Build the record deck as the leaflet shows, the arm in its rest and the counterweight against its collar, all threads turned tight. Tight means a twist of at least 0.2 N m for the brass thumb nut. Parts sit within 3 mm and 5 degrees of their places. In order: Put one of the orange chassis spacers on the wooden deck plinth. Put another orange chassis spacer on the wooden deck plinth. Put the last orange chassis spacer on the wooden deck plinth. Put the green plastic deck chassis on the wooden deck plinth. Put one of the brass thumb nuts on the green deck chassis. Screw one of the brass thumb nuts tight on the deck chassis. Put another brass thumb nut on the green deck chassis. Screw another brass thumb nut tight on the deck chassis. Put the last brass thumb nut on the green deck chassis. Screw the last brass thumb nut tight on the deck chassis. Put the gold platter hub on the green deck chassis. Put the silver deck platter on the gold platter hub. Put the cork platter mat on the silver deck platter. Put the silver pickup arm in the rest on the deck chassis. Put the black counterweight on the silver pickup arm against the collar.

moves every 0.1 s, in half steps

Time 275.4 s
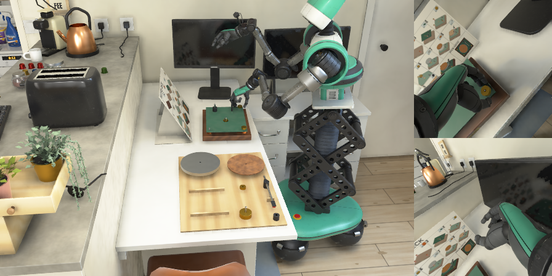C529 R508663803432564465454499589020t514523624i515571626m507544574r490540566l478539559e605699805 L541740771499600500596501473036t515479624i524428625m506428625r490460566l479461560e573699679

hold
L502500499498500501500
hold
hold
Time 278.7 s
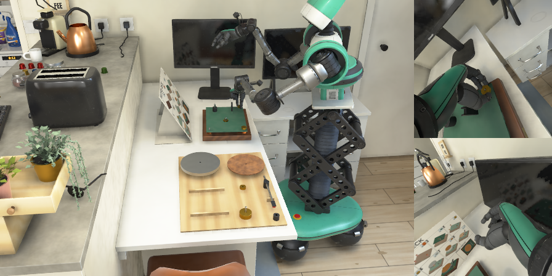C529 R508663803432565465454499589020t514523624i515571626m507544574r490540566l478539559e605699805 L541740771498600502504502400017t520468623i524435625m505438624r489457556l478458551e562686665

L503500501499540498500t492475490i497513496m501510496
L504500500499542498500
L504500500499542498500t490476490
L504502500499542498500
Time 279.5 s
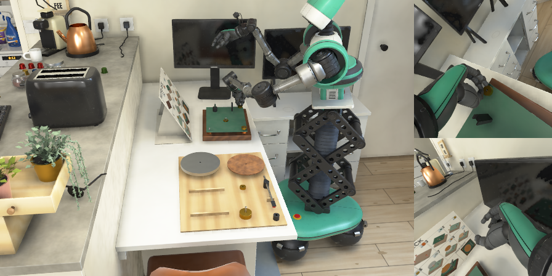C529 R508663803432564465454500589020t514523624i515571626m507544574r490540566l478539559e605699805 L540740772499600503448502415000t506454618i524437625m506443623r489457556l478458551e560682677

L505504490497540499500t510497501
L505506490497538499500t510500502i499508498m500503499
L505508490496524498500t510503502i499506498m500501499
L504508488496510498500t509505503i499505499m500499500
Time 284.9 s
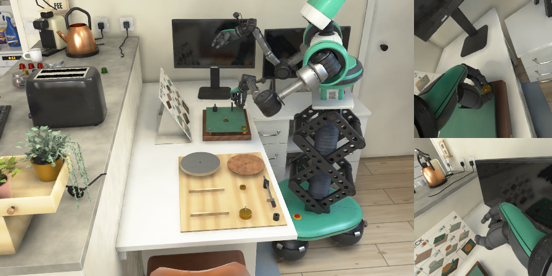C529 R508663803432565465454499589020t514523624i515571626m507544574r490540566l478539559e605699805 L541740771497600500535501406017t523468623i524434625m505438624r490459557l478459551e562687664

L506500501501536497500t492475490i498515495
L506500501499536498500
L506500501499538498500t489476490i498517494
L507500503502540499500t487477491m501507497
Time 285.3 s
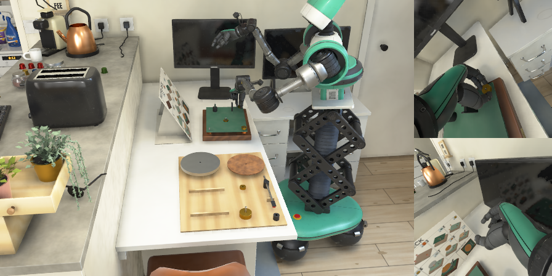C529 R508663803432565465454499589020t514523624i515571626m507544574r490540566l478539559e605699805 L540740770498600501511501401017t519467623i523432625m505439624r490457556l478458551e560683665

L509500504502540499500
L511500503499538498500t501478492i498520494
L512502497497538499500t511484494i499515496m500505498
L511504495499538498500t510493498i499512497m500504499
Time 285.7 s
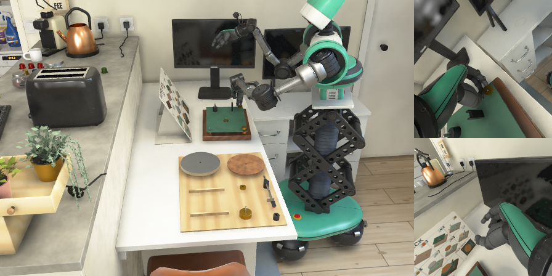C529 R508663803432565465454500589020t514523624i515571626m507544574r490540566l478539559e605699805 L540739772498600502483502401000t507455619i524436625m506443622r490457556l478458551e559682668

L510504494498538497500t510495499i498510497m500502499
L512506493498538497500t509498501i498509498m500501500
L512506493497538499500t508502502i499507499m500498501
L512508493497538499500t508504502i500506499m500497501
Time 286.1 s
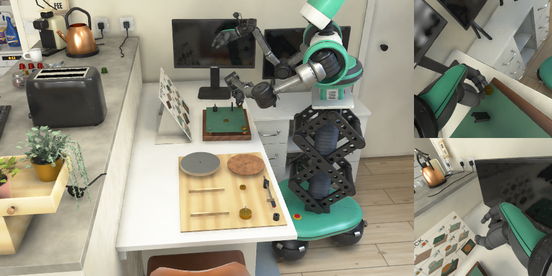C529 R508663803432565465454500589020t514523624i515571626m507544574r490540566l478539559e605699805 L540739772498600503458502409003t507457620i523435626m506443623r490457556l478458551e559682673

L509510492496538498500t508505502i500504499m501496501l500500501
L508510490496538498500t508506502i500503499r500500501l501501502
L508510490496538498500t507507503m501496502r500501503l501501503
L510510489496534498500t505506503r500501503l501501503
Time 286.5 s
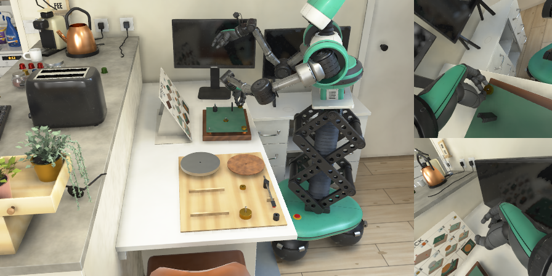C529 R508663803432565465454500589020t514523624i515571626m507544574r490540566l478539559e605699805 L540739772499600504435502424006t510459621i524434626m506442623r490457557l479459552e559680681

L510510489496522498500t505503502i499506499m500497501
Lt507500501i499506499m500501500r500500499l500500499
hold
Li500504499
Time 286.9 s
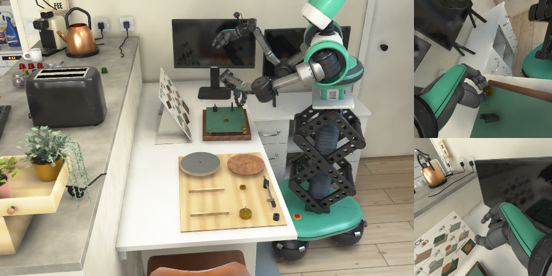C529 R508663803432564465454499589020t514523624i515571626m507544574r490540566l478539559e605699805 L541738772499600504428502430009t508461622i523436626m506439624r490458559l478459553e559679684

Lt506500501i500502500m500501500
Lt502500500i500501500l500500501
Lt500501500i500499500m500499500r500500501
Lt500502500i500499500m500498500
Lt500503501i500498500m500497500
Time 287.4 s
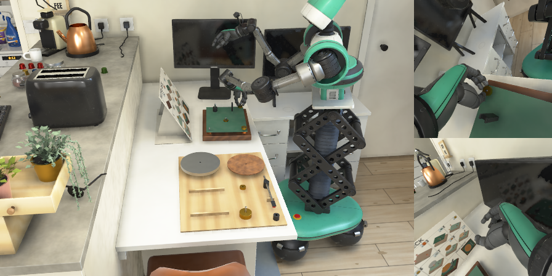C529 R508663803432564465454499589020t514523624i515571626m507544574r490540566l478539559e605699805 L541739771500600503428502430010t507461621i524435626m506438624r490458559l478459553e559680683

Lt501504501i499498500m500497500
Lt502511502i499494499m500494500r500500501l500500501
Lt506522503i500489499m500487500r500500502l501501503
Lt508528504m500488501r500500503l501502503
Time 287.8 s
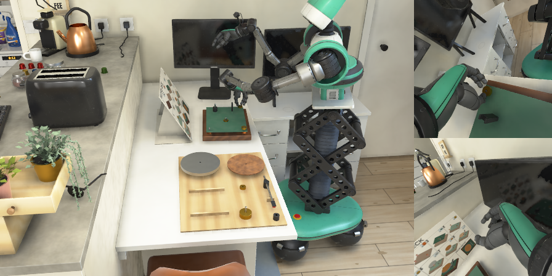C529 R508663803432564465454499589020t514523624i515571626m507544574r490540566l478539559e605699805 L541739771500600503428502430029t509471622i523427625m506429625r490458560l478460555e559680683

Lt510530503i501495500r500499503l501501504
Lt506511501r500500502l500501503
Lt501498500r500500502
Lt499493500l500500502
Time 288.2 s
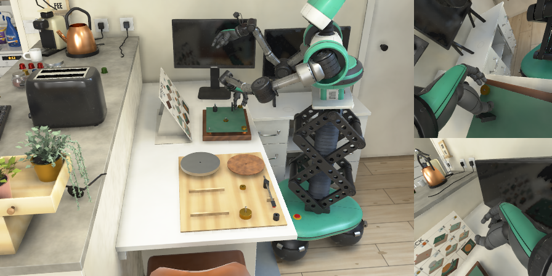C529 R508663803432564465454499589020t514523624i515571626m507544574r490540566l478539559e605699805 L541740771500600502428502430049t516487624i524424625m506423625r490458563l478461559e560680683

Lr500500502
L500498500r500501501
L500490500r500501501e494490499
L501478497t500499500r500501501
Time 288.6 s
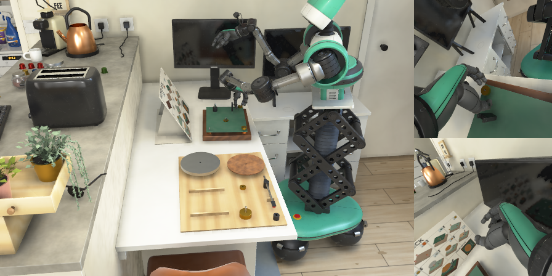C529 R508663803432564465454499589020t514523624i515571626m507544574r490540566l478539559e605699805 L541739771500600502428501430045t515483624i524424625m506423625r490459565l479461560e559679683

L501456490500496500500
L499438479500490500500t500498500i500503500m500503500r500501501
L497428457500482500500t500496500i499502500m500502500
L497428438500476500500t501486498i499507499m500507498r500500499l500500498
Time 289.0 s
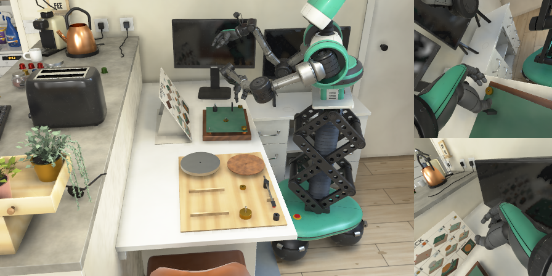C529 R508663803432564465454500589020t514523624i515571626m507544574r490540566l478539559e605699805 L541728766499600502434501425041t515482624i524426625m506425625r490460566l479461560e556676674

L495436423499472498500t500499500i500501500m500501500r499500500l501500500e494480398
L495446412499472498500t500490498i500506499m500506498r500500499l500500499e502478393
L495456404501470497500t499505501i500498501m500498501r500500501l500500501e514482390
L494462403501470497500e525484393
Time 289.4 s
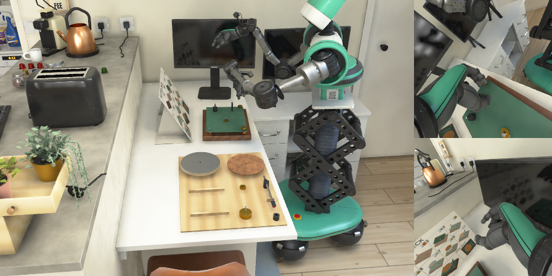C529 R508663803432564465454499589020t514523624i515571626m507544574r490540566l478539559e605699805 L539715745499600502453502412031t515475624i523429625m506429625r490460565l478461559e557672651

L495470400499470498500e533482397
L495474400499472498500e541480402
L495480404499474498500e544478412
L495484416499476498500
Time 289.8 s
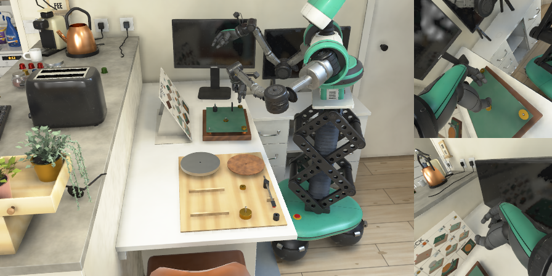C529 R508663803432564465454499589020t514523624i515571626m507544574r490540566l478539559e605699805 L538710725499600502472501404037t515479624i523427626m506427625r490460566l478461560e565668630

L496490437499482498500
L496492460499488498500
L499496479
hold
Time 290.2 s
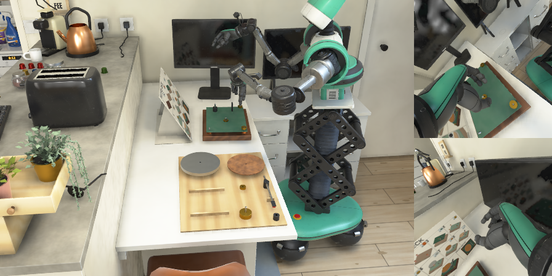C529 R508663803432564465454499589020t514523624i515571626m507544574r490540566l478539559e605699805 L538708717500600502480502402037t515479624i523427626m506427625r490460566l478461560e571665621

L500500500
hold
hold
hold
Le501508502
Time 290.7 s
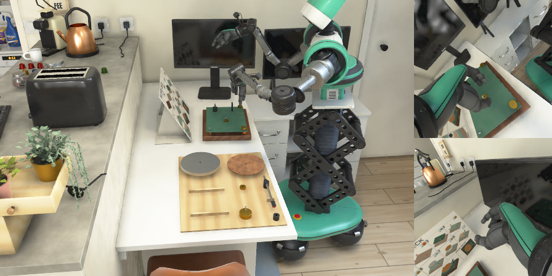C529 R508663803432564465454499589020t514523624i515571626m507544574r490540566l478539559e605699805 L538708717500600501480501402037t515479624i523427626m506427625r490460566l478461560e571665621

Le506528506
Le509546511
Le511552514
Le512554519
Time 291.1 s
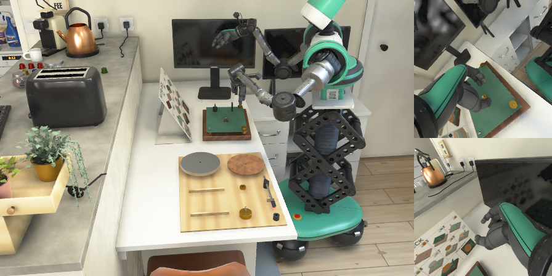C529 R508663803432564465454499589020t514523624i515571626m507544574r490540566l478539559e605699805 L538708717500600502480501402037t515479624i523427626m506427625r490460566l478461560e572673623

Le515556524
Le515558528
Le516558533
Le513548529
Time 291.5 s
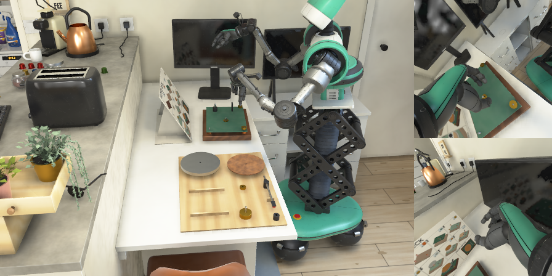C529 R508663803432565465454499589020t514523624i515571626m507544574r490540566l478539559e605699805 L538708717500600502480502402037t515479624i523427626m506427625r490460566l478461560e575685629

hold
hold
hold
L500498486500496500500
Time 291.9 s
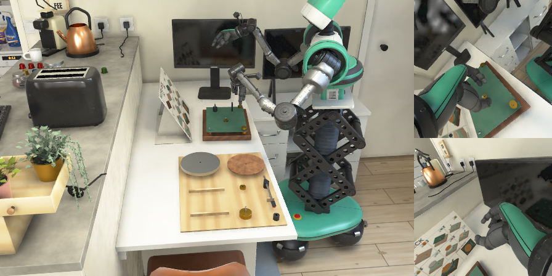C529 R508663803432564465454499589020t514523624i515571626m507544574r490540566l478539559e605699805 L538708717500600501480501402037t515479624i523427626m506427625r490460566l478461560e576688631

L499498468500490500500
L496494444500484500500
L498492424500480500500
L497494408500474500500
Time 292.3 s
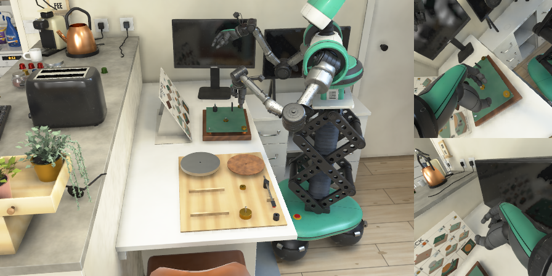C529 R508663803432564465454499589020t514523624i515571626m507544574r490540566l478539559e605699805 L537707704499600501493501400037t515479624i523427626m506427625r490460566l478461560e582685622

L495496400500472500500
L494498395500472500500
L494500395499472498500e571432433
L496502402499472498500e571452451
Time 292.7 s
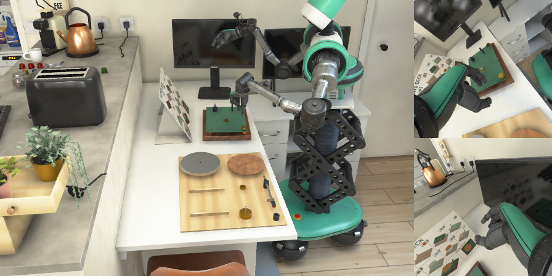C529 R508663803432564465454499589020t514523624i515571626m507544574r490540566l478539559e605699805 L535706682499600501514502401037t515479624i523427626m506427625r490460566l478461560e597673605

L496502406499472498500e570496476
L496506402499472498500e569530493
L495510397499472498500
L496514394497472499500
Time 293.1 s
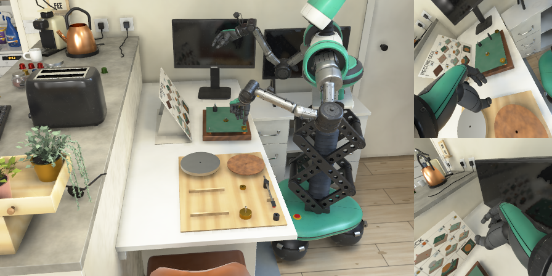C529 R508663803432564465454499589020t514523624i515571626m507544574r490540566l478539559e605699805 L534708661499600502534502406037t515479624i523427626m506427625r490460566l478461560e612676603

R500498500 L496516394497470499500
L497520396499470498500
L496522399499470498500
L496526399498472497500
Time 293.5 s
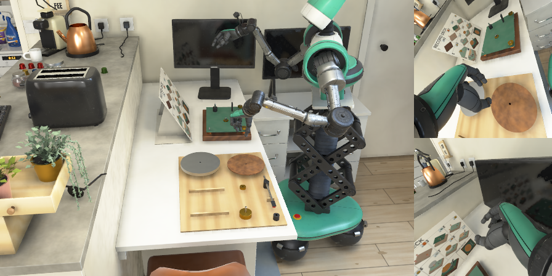C529 R508663803432564465454499589020t514523624i515571626m507544574r490540566l478539559e605699805 L533711640498600501553502415037t515479624i523427626m506427625r490460566l478461560e623683605

L496530399498472497500
L495536400499470498500
L497538403498470501500e520508506
L497544408497470499500
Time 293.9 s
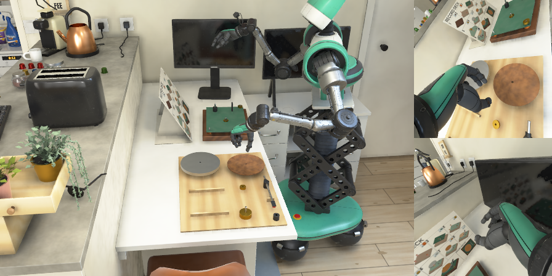C529 R508663803432564465454499589020t514523624i515571626m507544574r490540566l478539559e605699805 L531718618499600500570501429037t515479624i523427626m506427625r490460566l478461560e627686607

L496552411499470498500
L496560418500470500500
L497566427500472500500
L498570440497474499500
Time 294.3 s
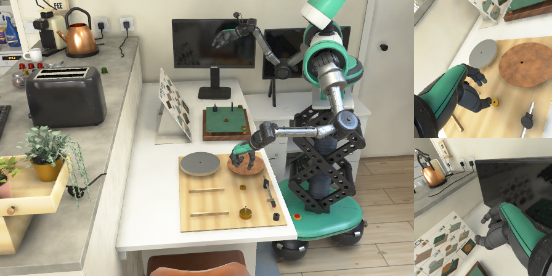C529 R508663803432564465454499589020t514523624i515571626m507544574r490540566l478539559e605699805 L530731601499600501583501445037t515479624i523427626m506427625r490460566l478461560e629688609

L499566456497478499500
L500552474498484501500
L499536487500490500500
L500518496500494500500
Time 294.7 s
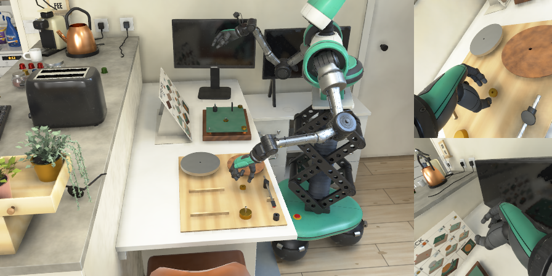C529 R508663803432564465454499589020t514523624i515571626m507544574r490540566l478539559e605699805 L530741596500600500589500454037t515479624i523427626m506427625r490460566l478461560e628691611

hold
hold
hold
L499512503
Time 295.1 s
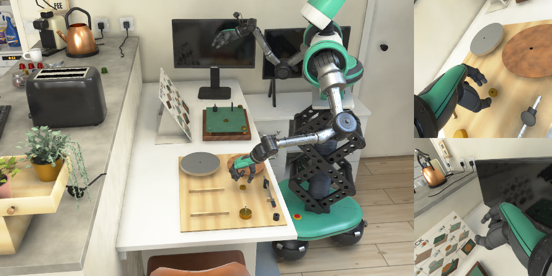C529 R508663803432564465454499589020t514523624i515571626m507544574r490540566l478539559e605699805 L530741596499600500589501455037t515479624i523427626m506427625r490460566l478461560e629691611

L498524504
L499534506
L499538503
L501534502
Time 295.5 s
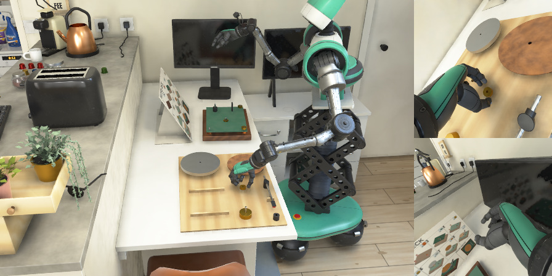C529 R508663803432564465454499589020t514523624i515571626m507544574r490540566l478539559e605699805 L530749597500600500589501455037t515479624i523427626m506427625r490460566l478461560e628693612

L500522500
hold
L500502500
hold
Lt500494500i500506500m500506500
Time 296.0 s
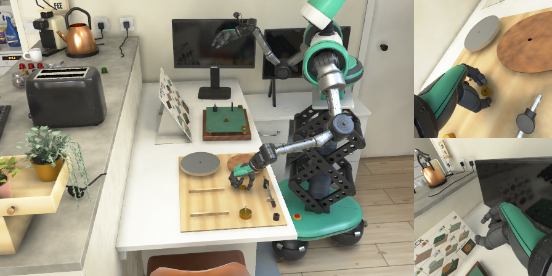C529 R508663803432564465454499589020t514523624i515571626m507544574r490540566l478539559e605699805 L530751597499600500589501455037t515479624i523427626m506427625r490460566l478461560e627694613

Lt500488500i500512500m500511500
Li500512500m500512500
Lt501496499i500502499m500501499
Lt501491497i499504498m500502498r500500498l501500498
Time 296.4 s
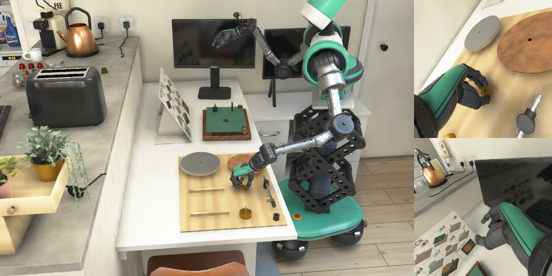C529 R508663803432564465454499589020t514523624i515571626m507544574r490540566l478539559e605699805 L530751597499600500589501455022t515472625i524435626m506435625r490460566l478461560e627694613

Lt502484495i499507497m500504497r500500497
L500496500m500506497l501500497
L500490500t501485496i499510497m500507498r500500497l501500497
L500482500r500500497
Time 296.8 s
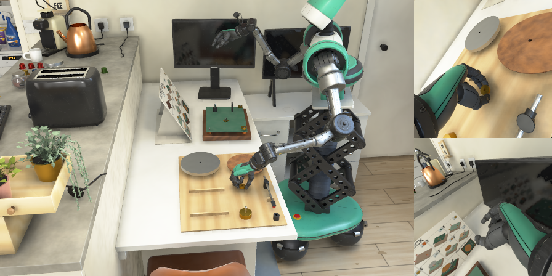C529 R508663803432564465454499589020t514523624i515571626m507544574r490540566l478539559e605699805 L530750597499600500589501455019t515469624i524435625m506435624r490460562l479461556e627694613

L501474502l500500498
L500470500r500500497l500500498
L500472500
L500480500r500499497l500499498
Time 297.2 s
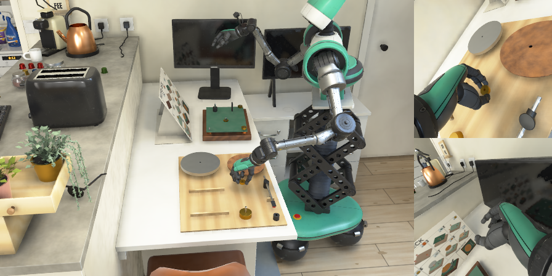C529 R508663803432564465454499589020t514523624i515571626m507544574r490540566l478539559e605699805 L530744597499600500589501455019t515470624i524435625m506435625r491460559l479461554e628692612

L500490500
hold
Lr499499498l500499498
hold
L499498506
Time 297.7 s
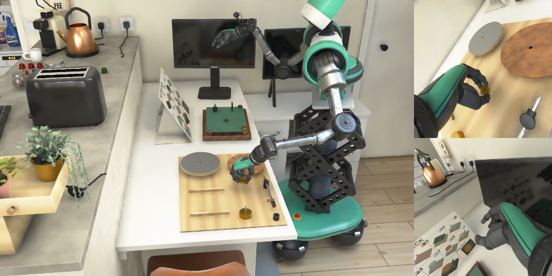C529 R508663803432564465454499589020t514523624i515571626m507544574r490540566l478539559e605699805 L530744597499600500589501455019t515470624i524435625m506435625r490458556l478459551e628692612

L497496514500498500500
L490492534500494500500r500498499l500499500
L484486557500488500500e510500501
L477484580500484500500
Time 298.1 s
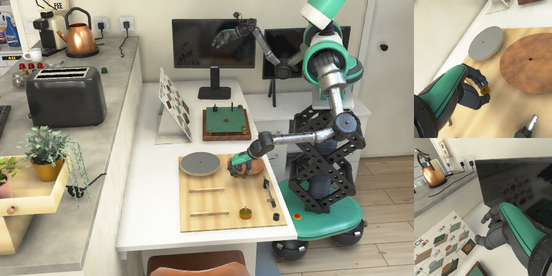C529 R508663803432565465454499589020t514523624i515571626m507544574r490540566l478539559e605699805 L528742604499600500591501459019t515470624i524435625m506435625r490457556l478458551e629692612

L472484595500482500500
L469484602500482500500
L470484603500482500500
L471484605500480500500
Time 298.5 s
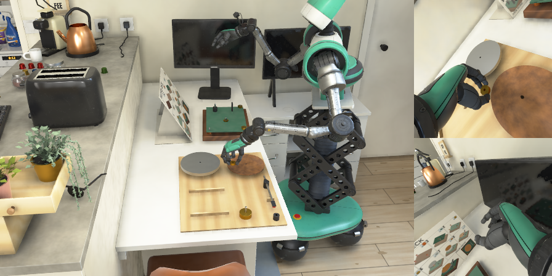C529 R508663803432565465454499589020t514523624i515571626m507544574r490540566l478539559e605699805 L521739628500600499596500473019t515470624i524435625m506435625r490457556l478458551e628694614

L471486605501480502500
L469488606501482502500
L469490606500482500500
L468490604500480500500
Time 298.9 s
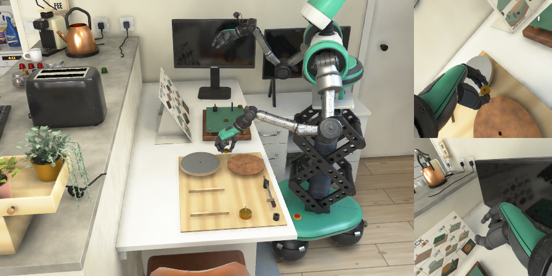C529 R508663803432565465454499589020t514523624i515571626m507544574r490540566l478539559e605699805 L515736650500600499599500487019t515470624i524435625m506435625r490457556l478458551e619700619

L469490606501480502500e443538556
L469490606501482502500
L469490606500482500500
L471492605500480500500
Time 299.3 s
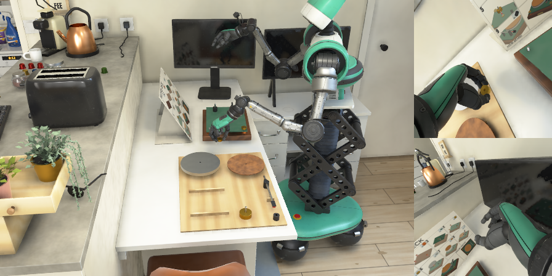C529 R508663803432565465454499589020t514523624i515571626m507544574r490540566l478539559e605699805 L509735670500600499600500500019t515470624i524435625m506435625r490457556l478458551e607707632

L471494605500480500500
L471496605500482500500
L469494606501482502500
L473494601501484502500
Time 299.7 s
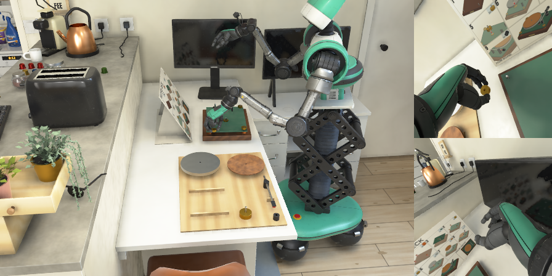C529 R508663803432565465454499589020t514523624i515571626m507544574r490540566l478539559e605699805 L502734695499600500599501516019t515470624i524435625m506435625r490457556l478458551e595711650

L476496590500484500500
L482498570500488500500
L488498545500492500500
L494498525
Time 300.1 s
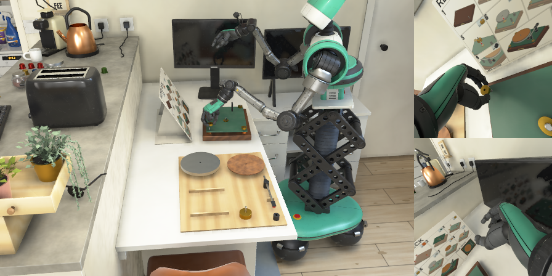C529 R508663803432565465454499589020t514523624i515571626m507544574r490540566l478539559e605699805 L498734708500600499597500524019t515470624i524435625m506435625r490457556l478458551e588710663

L498498508501498502500
L500500500
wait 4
L500500500
hold
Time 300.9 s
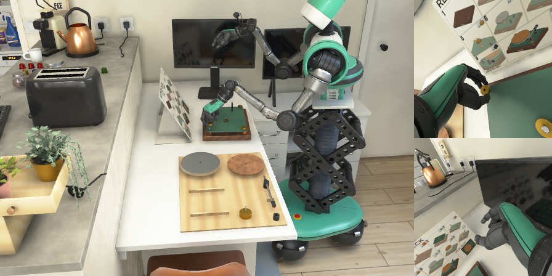C529 R508663803432564465454499589020t514523624i515571626m507544574r490540566l478539559e605699805 L498734708499600500597501524019t515470624i524435625m506435625r490457556l478458551e587710664

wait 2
L499502498
L498506497
L497510495
L497514495
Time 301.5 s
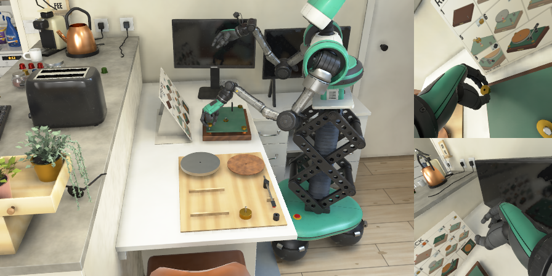C529 R508663803432564465454499589020t514523624i515571626m507544574r490540566l478539559e605699805 L498735708499600500597501524019t515470624i524435625m506435625r490457556l478458551e588710664

L498516497
L499516498
L500514500
L500510500
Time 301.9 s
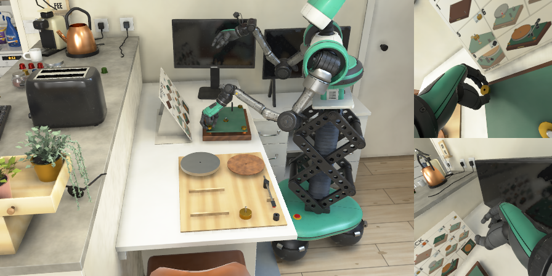C529 R508663803432564465454499589020t514523624i515571626m507544574r490540566l478539559e605699805 L497739707499600500597501524019t515470624i524435625m506435625r490457556l478458551e588710664

L500506500
Lt502484495
hold
hold
L501500497500538500500
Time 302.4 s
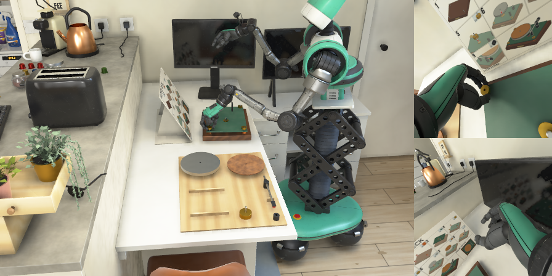C529 R508663803432564465454499589020t514523624i515571626m507544574r490540566l478539559e605699805 L497739708499600500597501524019t515470624i524435625m506436625r490457556l478458551e588711664

L501502497500578500500
L501502497500594500500
L501500497500596500500
L499500498500596500500
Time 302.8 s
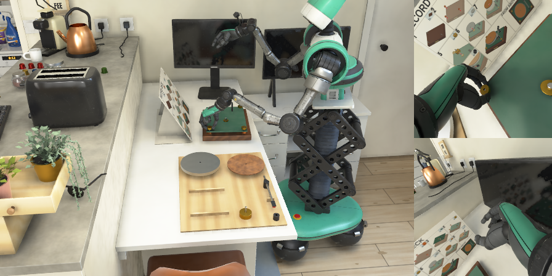C529 R508663803432564465454499589020t514523624i515571626m507544574r490540566l478539559e605699805 L497739707499600499593500463019t517469624i524435625m506436625r490457556l478458551e587707650

L499500498502596499500t499485495
L499500498502596499500
L499502498503596501500
L499500498503596501500
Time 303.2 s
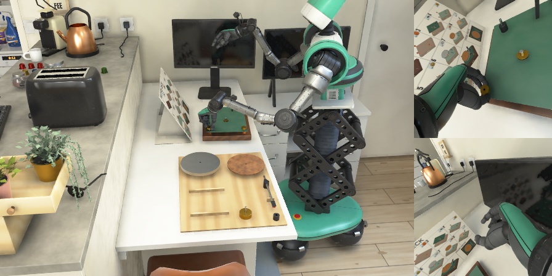C529 R508663803432564465454499589020t514523624i515571626m507544574r490540566l478539559e605699805 L497739707499600500548500412019t516469624i524435625m506436625r490457556l478458551e579699645

L499500498502596499500
L498500501502596499500
L500500500500590500500t500489497i498508498m500505498
L501500502500558500500t500496499i499502499m500502499
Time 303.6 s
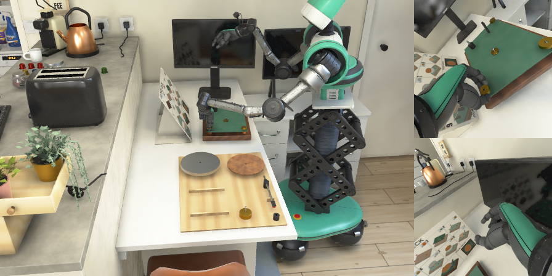C529 R508663803432565465454499589020t514523624i515571626m507544574r490540566l478539559e605699805 L497740707499600501482501402019t516469624i524435625m506435625r490457556l478458551e566690654

Lt500501500i500499500m500499500
Lt500501500i501498500m500498500
Lt500501500i501498500m500497500
L500498500t500502500i500497500m500497500
